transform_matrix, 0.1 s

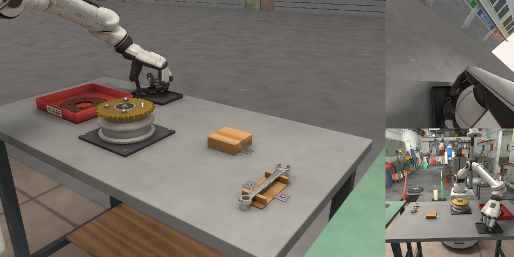R 835 220 2, 4 -2 -100, 85 -53 5, 11, tips 25 44 154, 25 90 157, 9 61 105, -14 57 94, -30 55 84. Base. Camera 18 -751 409, 66 64 -39, 69 -73 -1
matrix: 0.527 0.849 0.041 0.835 0.850 -0.527 -0.024 0.220 0.001 0.048 -0.999 0.002; gripper: 0.011; thumb: 0.025 0.044 0.154; index: 0.025 0.090 0.157; middle: 0.009 0.061 0.105; ring: -0.014 0.057 0.094; little: -0.030 0.055 0.084
base: 0.000 0.000 0.000

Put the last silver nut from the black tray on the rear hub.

matrix: 0.528 0.848 0.043 0.836 0.849 -0.527 -0.023 0.220 0.003 0.049 -0.999 0.000; gripper: 0.010; thumb: 0.024 0.045 0.155; index: 0.025 0.088 0.157; middle: 0.009 0.062 0.105; little: -0.030 0.056 0.084
